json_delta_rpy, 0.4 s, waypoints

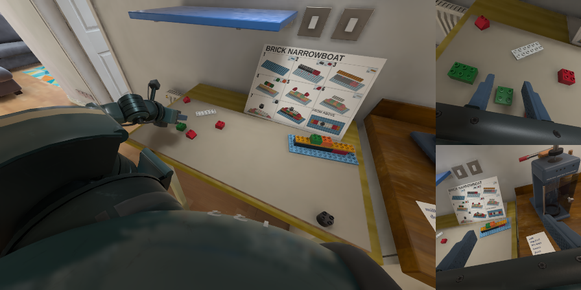R 346 -274 388, 87 33 -38, 34 -94 -5, 110. L 349 490 77, 74 24 -62, 30 -95 0, 46. Base. Head 41 47. Camera 89 52 423, 51 45 -73, 66 -75 0

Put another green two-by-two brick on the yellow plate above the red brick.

{"left": {"position": {"x": -0.5, "y": -1.4, "z": -40.8}, "rotation": {"roll": 0.0, "pitch": 0.0, "yaw": 0.8}}, "base": {"forward": -0.1, "left": 0.1, "turn_left": 0.0}, "head": {"pan": -0.1, "tilt": 0.0}}
